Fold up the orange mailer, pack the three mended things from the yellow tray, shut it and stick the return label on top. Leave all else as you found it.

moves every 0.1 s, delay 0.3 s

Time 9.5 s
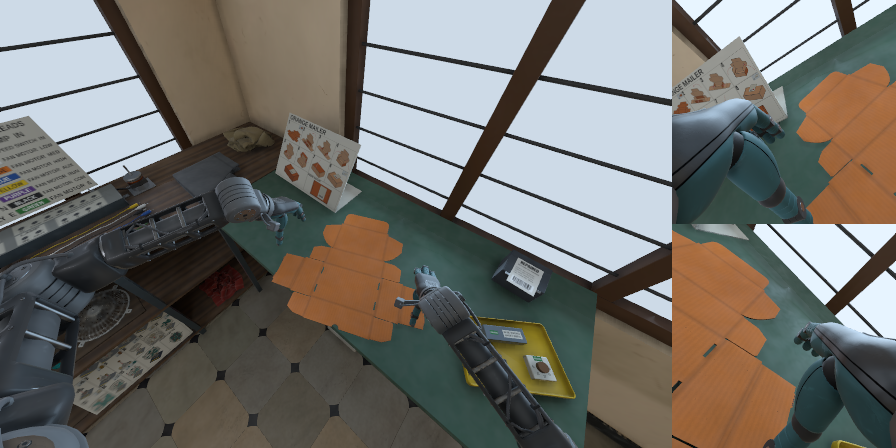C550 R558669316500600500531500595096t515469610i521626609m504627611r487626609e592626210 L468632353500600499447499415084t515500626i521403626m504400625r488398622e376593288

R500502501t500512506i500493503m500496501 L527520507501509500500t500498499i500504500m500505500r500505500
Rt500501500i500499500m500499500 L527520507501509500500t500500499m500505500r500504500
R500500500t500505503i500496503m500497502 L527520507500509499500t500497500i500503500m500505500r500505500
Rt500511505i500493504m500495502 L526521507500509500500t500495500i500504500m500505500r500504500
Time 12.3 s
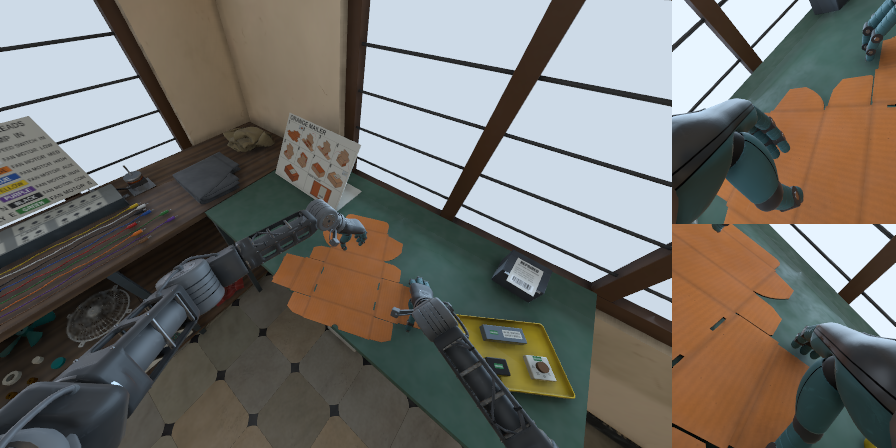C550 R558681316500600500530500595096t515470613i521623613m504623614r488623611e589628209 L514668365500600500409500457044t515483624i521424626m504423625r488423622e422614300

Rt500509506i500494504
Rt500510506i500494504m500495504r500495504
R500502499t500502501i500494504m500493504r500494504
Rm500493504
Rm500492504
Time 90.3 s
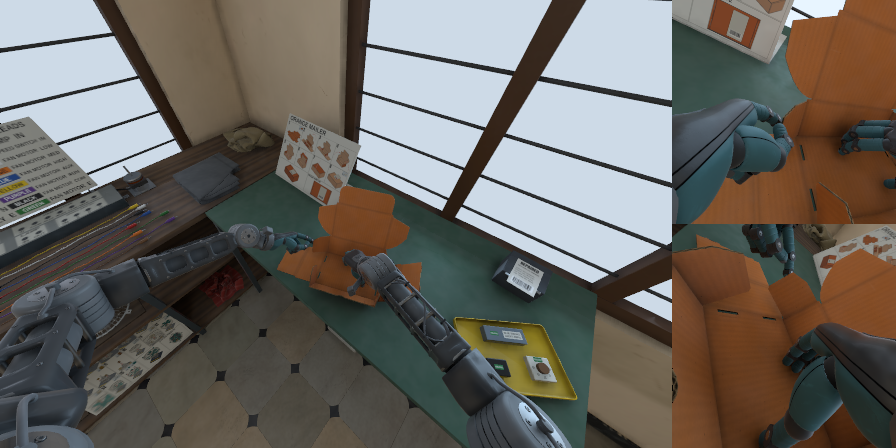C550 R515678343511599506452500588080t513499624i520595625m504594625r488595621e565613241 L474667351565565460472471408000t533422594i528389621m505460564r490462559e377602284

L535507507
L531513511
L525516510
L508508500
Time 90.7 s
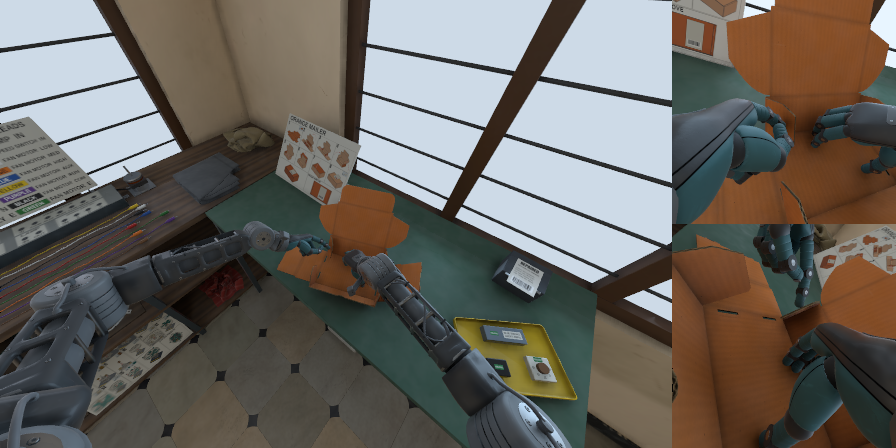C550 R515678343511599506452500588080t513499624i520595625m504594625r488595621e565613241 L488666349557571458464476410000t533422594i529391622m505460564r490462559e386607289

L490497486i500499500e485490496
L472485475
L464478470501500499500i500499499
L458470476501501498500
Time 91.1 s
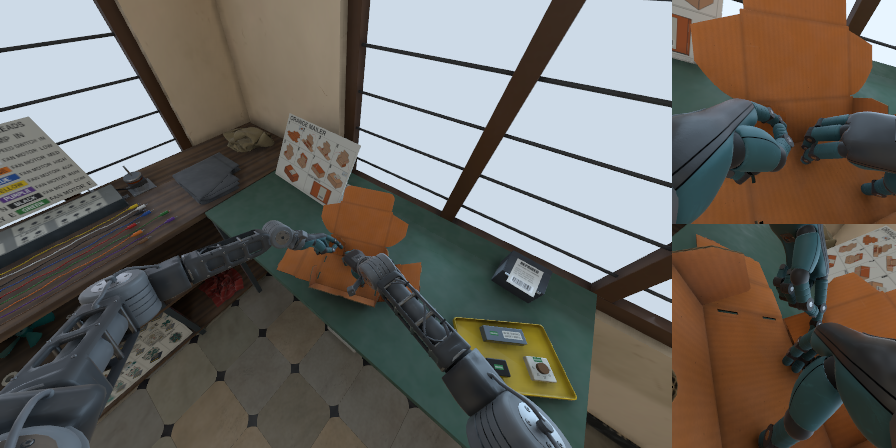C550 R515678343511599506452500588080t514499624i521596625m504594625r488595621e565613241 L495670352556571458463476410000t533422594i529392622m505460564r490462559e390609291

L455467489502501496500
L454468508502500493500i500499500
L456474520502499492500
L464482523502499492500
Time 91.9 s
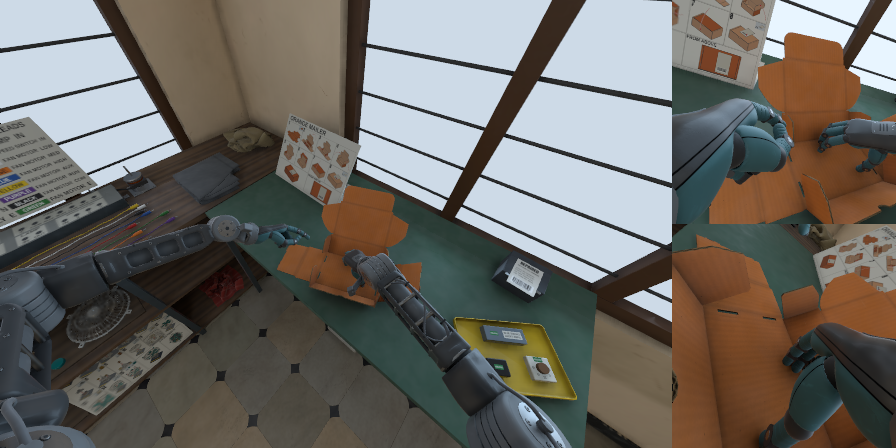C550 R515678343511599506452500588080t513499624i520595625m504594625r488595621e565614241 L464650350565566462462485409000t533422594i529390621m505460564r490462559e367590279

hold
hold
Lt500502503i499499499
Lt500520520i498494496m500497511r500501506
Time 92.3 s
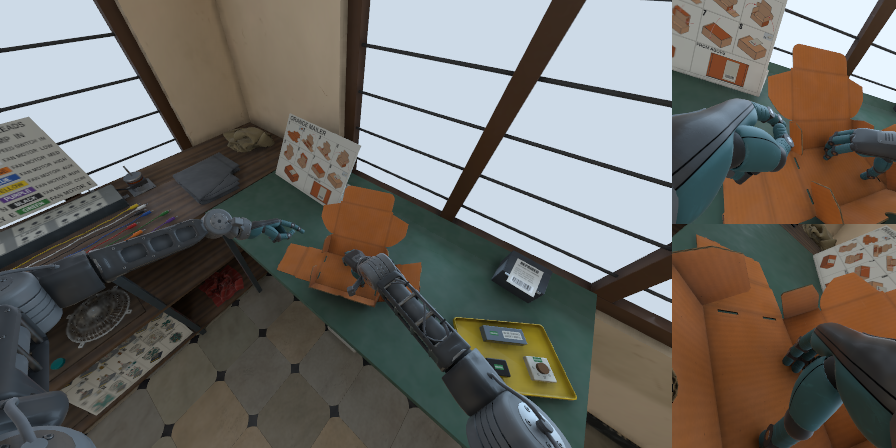C550 R515678343511599506452500588080t513499624i520595625m504594625r488595621e565614241 L462649352566565463462486408000t533422594i529390621m505460564r490462559e367590279

Lt496560533i495491495m500480540r499494531
Lt486596517i494483488m499441550r497459554
Lt483592493i494487490m499416530r496418542
Lt489555484i497490491m499433506r497421517
Lt494526484m499466493r501445492
Lt499509493m500487494
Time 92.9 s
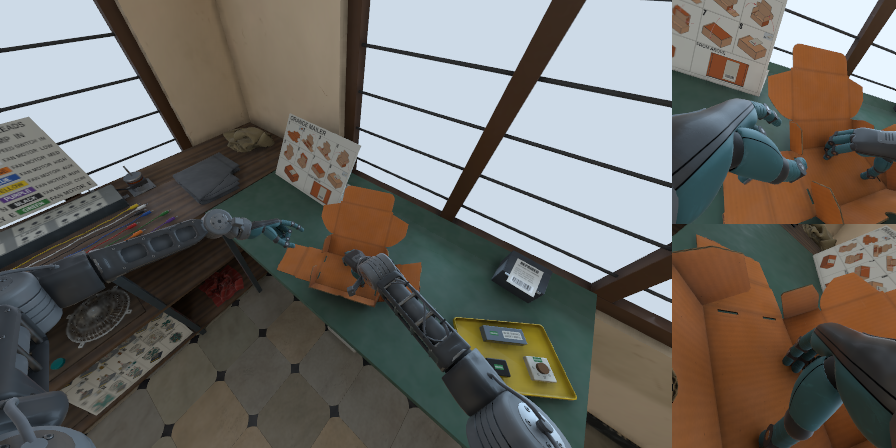C550 R515678343511599506452500588080t513499624i520595625m504594625r488595621e565614241 L462649352566565463462486408079t525495626i523377613m505425614r488444605e367590279

Lr501490494
Lm500496498
hold
L502501500t499499499i500501501r500501501
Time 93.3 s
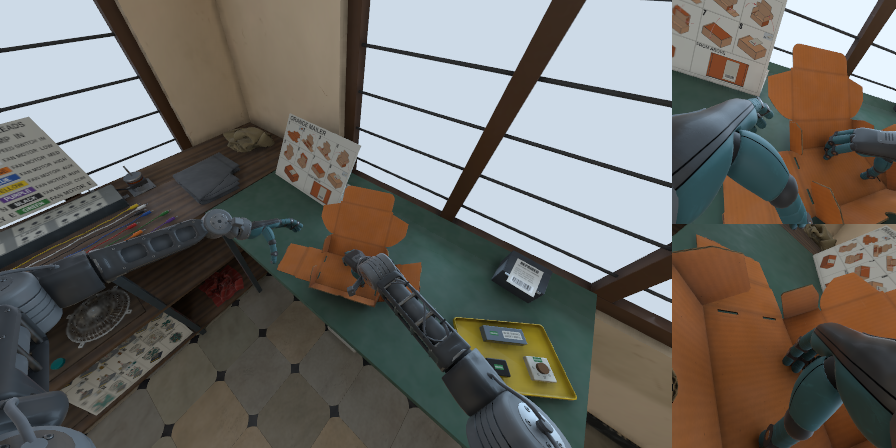C550 R515678343511599506452500588080t513499624i520595625m504594625r488595621e565614241 L462649352566565463462486408096t516535608i522370607m504372609r488372607e367590279

L507503504498499499500t499496502i499503502m500502501
L514506509495497499500t499496504i500505505m500505505r500504504
L522508514492496499500t499498502i500501501m500501501
L528509518491496499500t500496502i500502501m500501500r500505504
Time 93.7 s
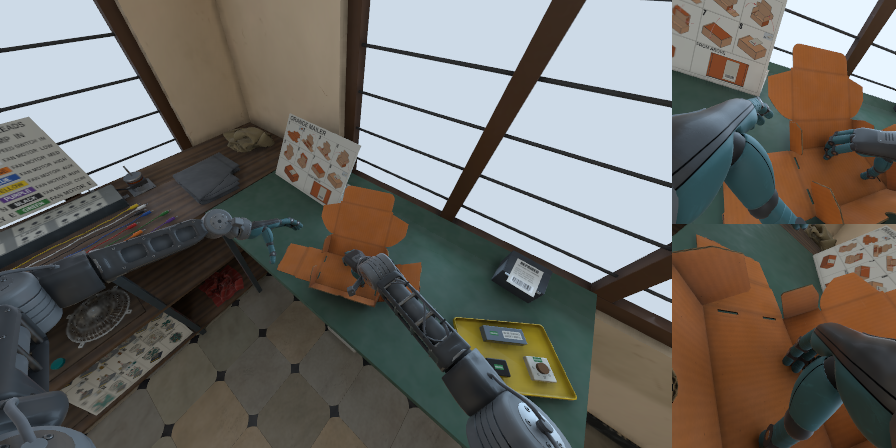C550 R515678343511599506452500588080t513499624i520595625m504594625r488595621e565614241 L463649352566565463462486408096t516536607i521371607m504370608r488370605e368591279

L530511519490495498500t500497503i500504504m500505504r500504503
L530511516491495498500i500503503m500504504r500504503e529517518
L528512505493497499500t500498502i500503503m500504504e522511513
L523511497496498500500m500500499
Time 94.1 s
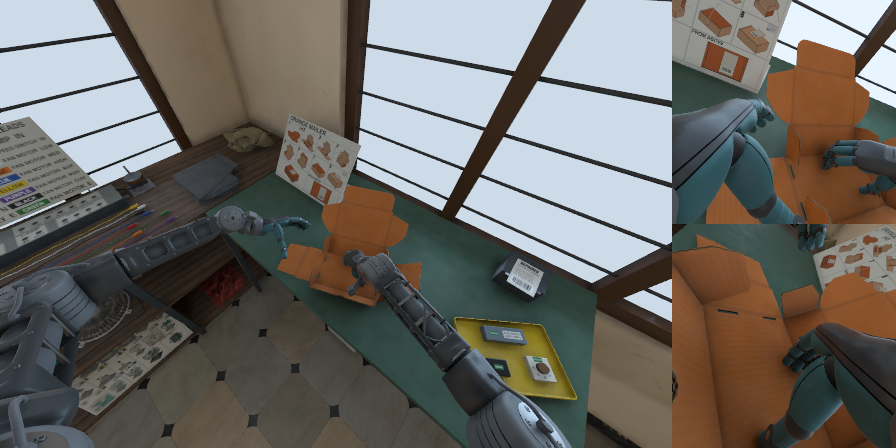C550 R515678343511599506452500588080t513499624i521595625m504594625r488595621e565614241 L472652359569559459466476409096t515531610i521374610m504372610r488375609e378601286

L513508494t500499500i500503502m500501500
Li500501501m500502501
Li500501501m500501501
Lt500496503i500503502m500502501
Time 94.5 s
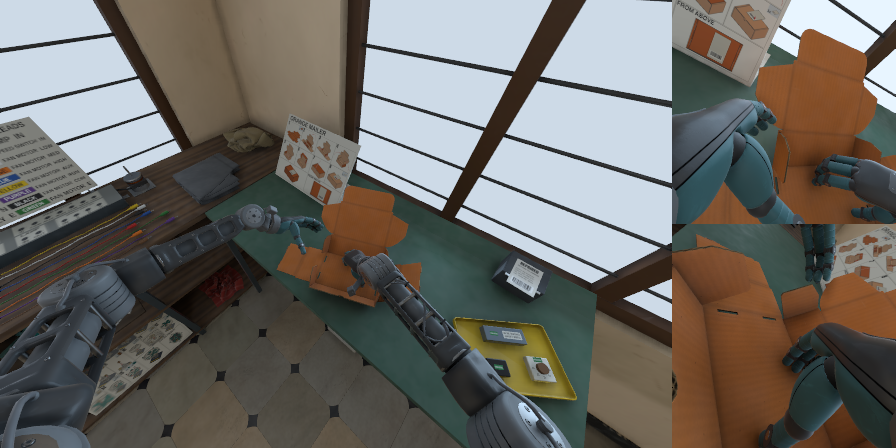C550 R515678343511599506452500588080t514499624i521595625m504594625r488595621e565614241 L482656361572555457470469410096t515529613i521378613m504376613r488378611e385604290

L500501498t500501500i500498499m500498500r500498499
L505501496t500502499
L513502494m500498499
L519501492i500499499
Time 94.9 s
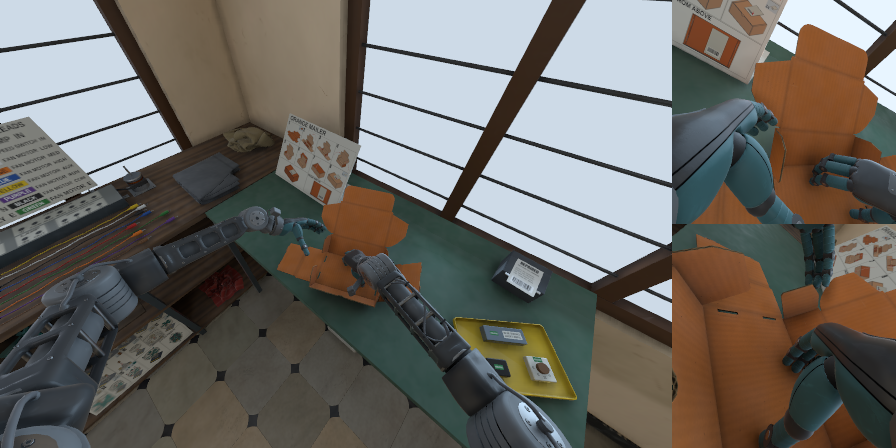C550 R515678343511599506452500588080t514499624i521595625m504594625r488595621e565614241 L483656361572555457470469410096t515526615i521380615m504378615r488378611e385604290

L521501491
L514503487502501499500
L504507482507502497500
L493509478510505496500
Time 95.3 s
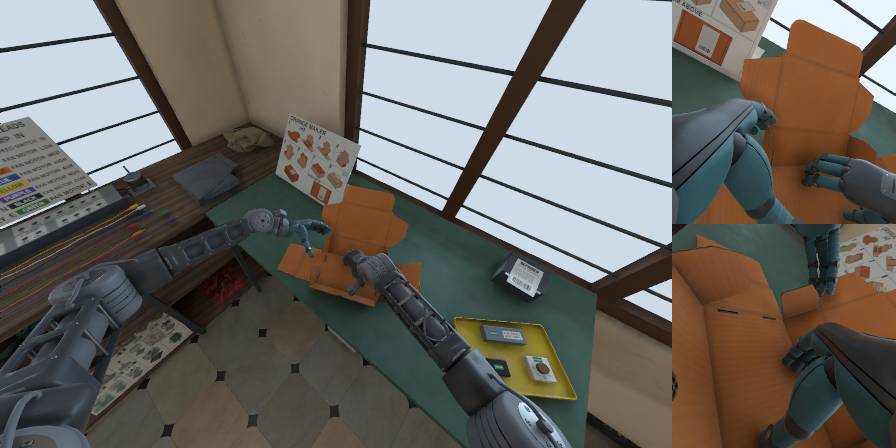C550 R515678343511599506452500588080t513499624i521595625m504594625r488595621e565614241 L489656359572555457470469410096t515529613i521377613m504376614r488376611e387605291

L488508476512509495500
L487510476512510495500
L486513476511510494500m498502501r500501500
L488515477512510494500m497502501
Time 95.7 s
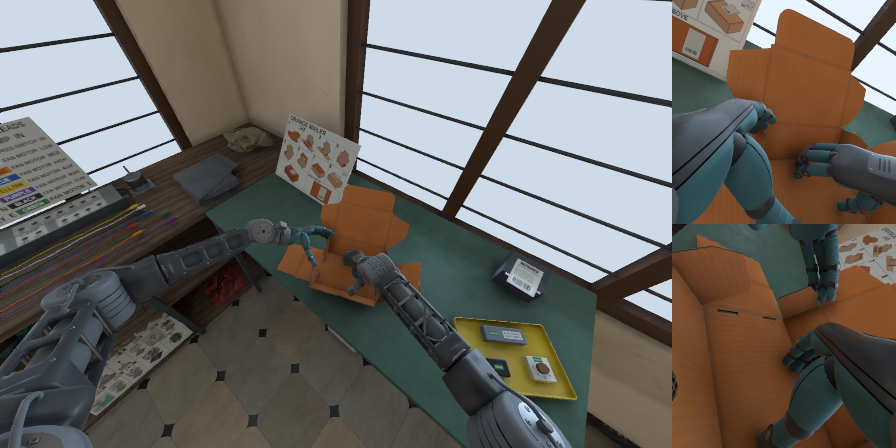C550 R515678343511599506452500588081t514499624i521595625m504594625r488595621e565614241 L489658352572556460463483409096t515529613i521377613m506375613r488375610e382607286

L490517480513509493500r500502501
L493518484514506492500m496503502e499524478
L497519489515502490500e504530475
L501518492515497491500m495503502r501503502e508534472
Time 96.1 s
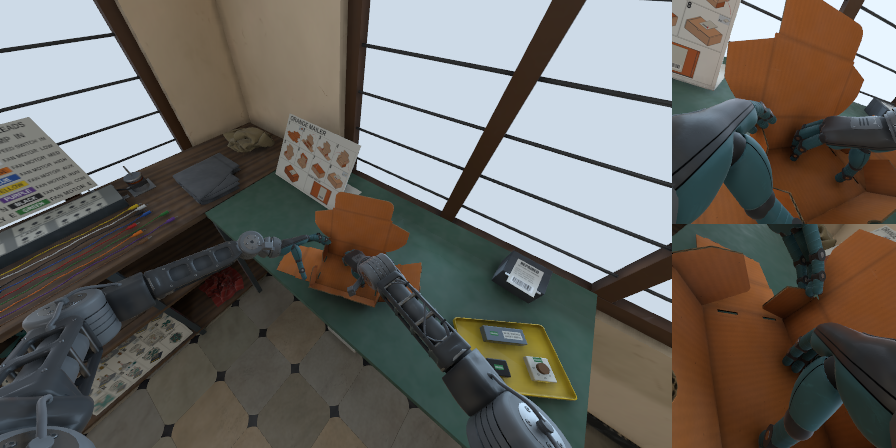C550 R515678343511599506452500588081t513499624i521595625m504594625r488595621e565614241 L484663344572558462451504413096t515530613i521377613m506375613r487374609e378612278

L506517493513492492500m495503501e510536468
L508514493509487495500e507528470
L511510492504483497500i500502501m495506502r502503502e502516477
L509506494499485499500t500496503i500506504m497507505r501506504e498504489
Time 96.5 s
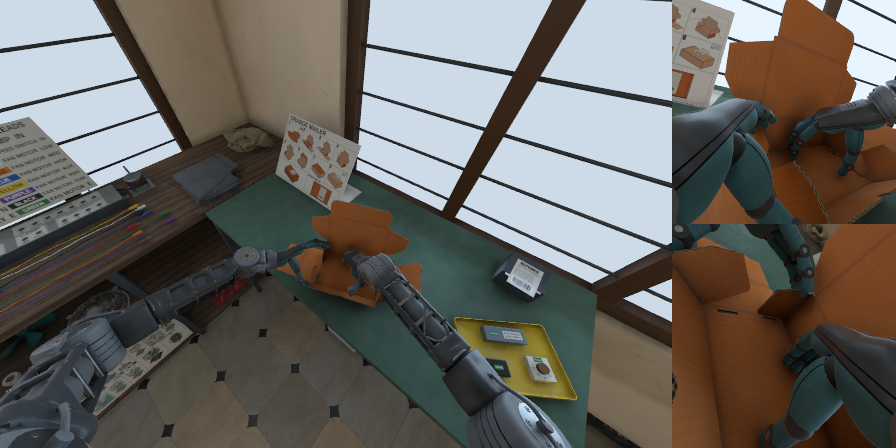C550 R515678343511599506452500588081t513499624i520595625m504594625r488595621e565614241 L484668342580556477456529415096t515530613i521377613m506375614r486375610e380625267

L506504497497492500500m498506504
L503503500496497501500t501496502m498506504r501505504
L503503502i500500499m497502500r501505504
L502503502496499501500t501497501i500500499
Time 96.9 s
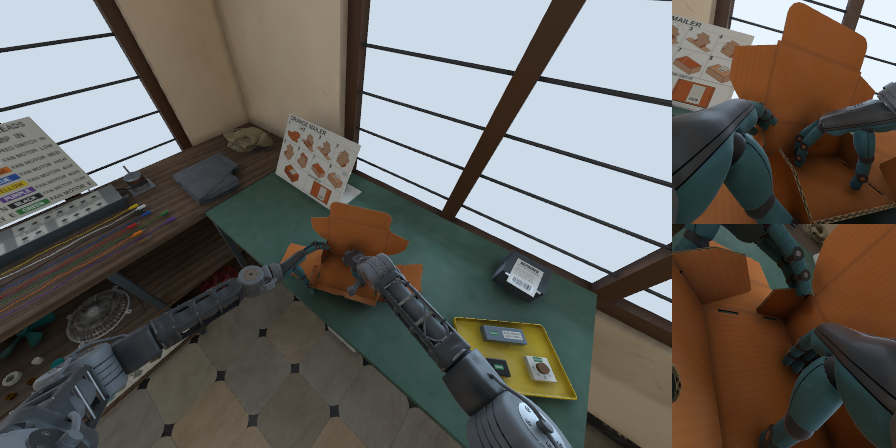C550 R515678343511599507452500588081t513499624i520595625m504594625r488594621e565614241 L487669342584554495473534410096t514528614i521381616m507377616r487378612e380629260

L502503502t501495502i500501500m496503500r500505503
L502503501496499501500i500502501
L502503501m496504502
L502503502496500500500t501498501i500501501r501505503
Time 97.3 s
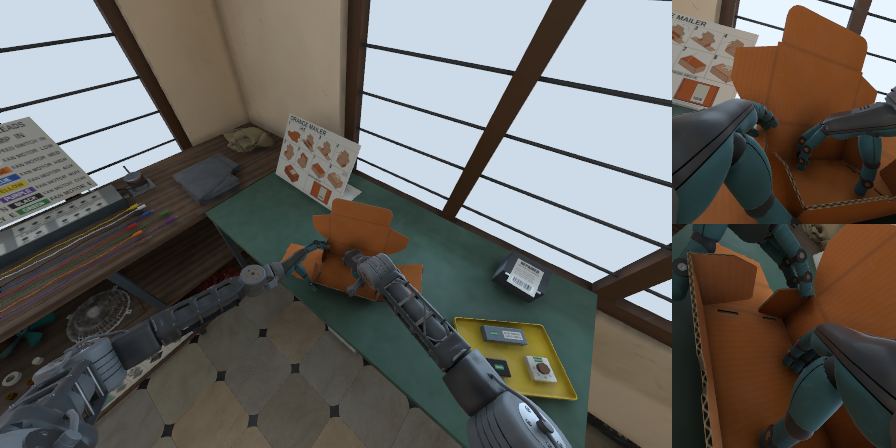C550 R515678343511599506452499588081t513499624i520595625m504594625r488595621e565614241 L488669344584555496474532409096t514525615i521383616m508378615r487380614e380627263

L503504502496500500500
L502504501t501498501i500501501r501505502
Lt501498501m495504502r501505502
L501505497496500500500i500502501r501505502
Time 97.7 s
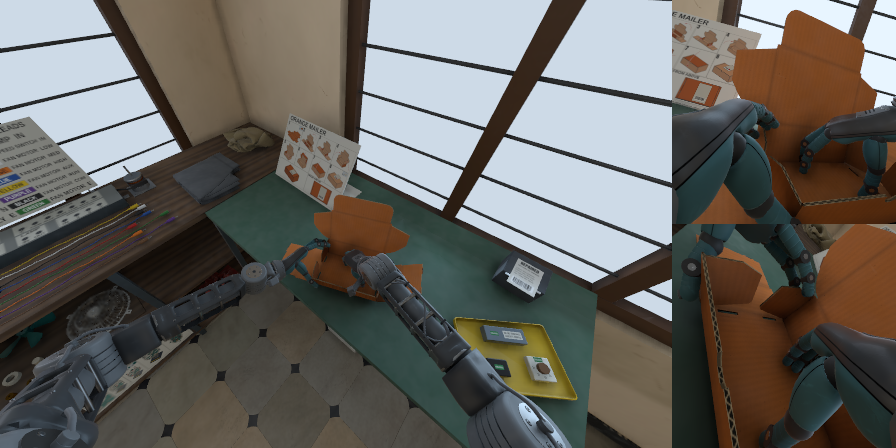C550 R515678343511599506452499588081t513499624i520595625m504594625r488595621e565614241 L488668345584555496475531408096t514522616i521384617m509379616r486381616e380625265

Lt501498502m495504502
hold
Lt501498501m495504502r501505503
R503509495 Lt502497501m495504502
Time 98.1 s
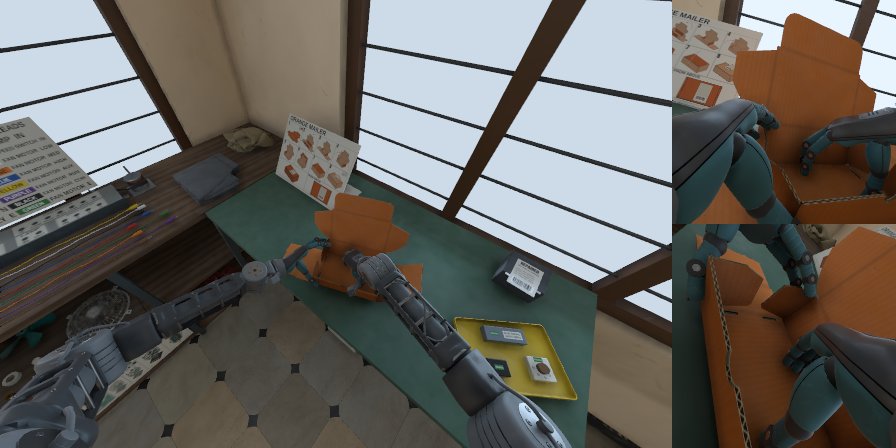C550 R515678343511599507452499588081t513499624i520595625m504594625r488595621e565614241 L488668346584555496476530408096t514522617i521386618m509379616r486382616e380625266

R503502495 Li499501501
R503490495 Lm494505502r501505502
R502469497
R502450499501498500500t500499500i501500500m500501500 Lt501500500r501506502
R508444497502493498500e524478502 Li500499500
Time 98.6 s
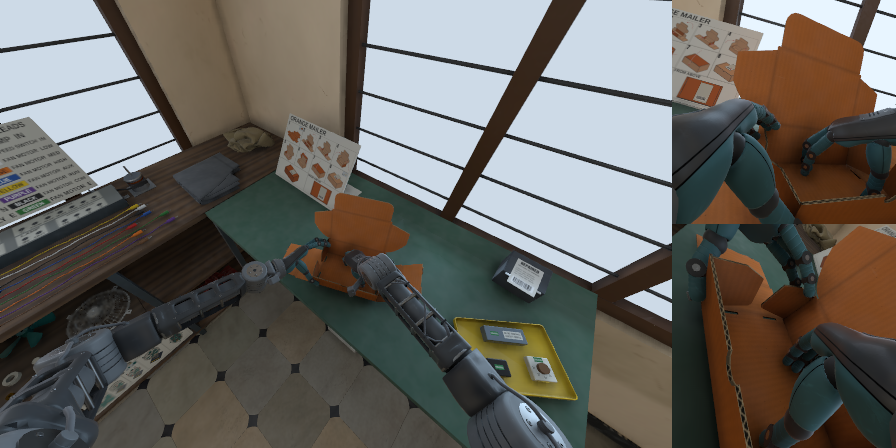C550 R515677343511599506452500588079t514500624i521595625m504594625r488595621e566613241 L488668346584555496476530408096t514520618i521387619m510380617r486382617e380625266

R514449493503488496500 Lt500501499m495503502r501506503
R519459490504484494500
R524470488505483494500 Lt500501500
R536479487507484495500i499500500 L501506498t500501500i500499499
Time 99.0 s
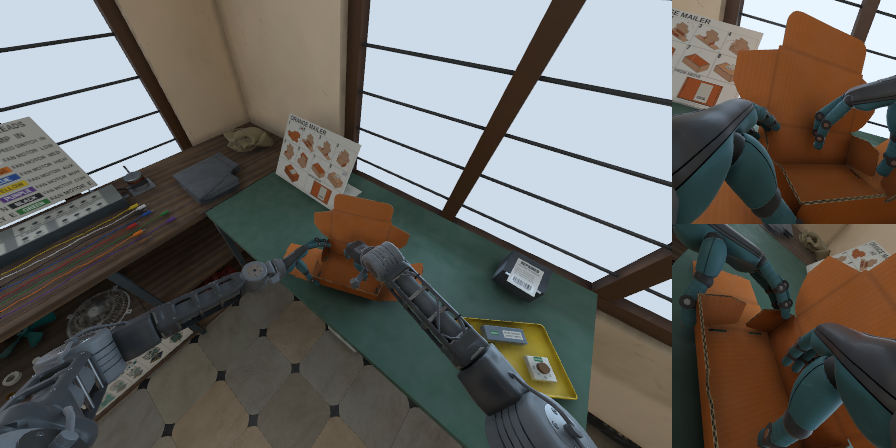C550 R517659342512599509447499585080t515499624i521594625m504594625r488595621e575606241 L488668346584555496476530408096t515520618i521387620m509381617r486383617e380625266

R548486486508487498500
R557494487509491500500
R560500487509495502500e537502463 Lt500501500
R560504488509497503500 Li500499500
